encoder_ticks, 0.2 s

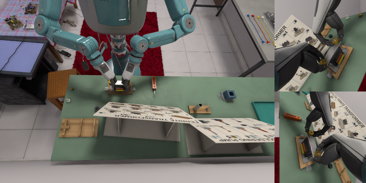R joints 51 21 -62 97 37 -67 23, 496 -16 899, 0 0 -100, 77 64 0, 19, tips 15 29 125, 24 63 125, 7 63 126. L joints 55 32 -69 105 32 -68 45, 496 81 899, 0 0 -100, -92 40 0, 18, tips 15 -30 125, 24 -63 126, 6 -63 125. Torso joints 350. Base. Camera 868 86 1558, -42 6 -90, 3 100 6
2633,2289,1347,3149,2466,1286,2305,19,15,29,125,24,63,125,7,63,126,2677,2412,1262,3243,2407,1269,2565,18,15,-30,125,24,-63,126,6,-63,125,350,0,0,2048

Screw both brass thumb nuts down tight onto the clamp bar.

2631,2285,1349,3151,2450,1278,2325,1,19,64,108,22,49,119,6,49,117,2681,2415,1260,3239,2419,1281,2546,0,19,-64,108,21,-48,119,5,-50,117,350,0,0,2048
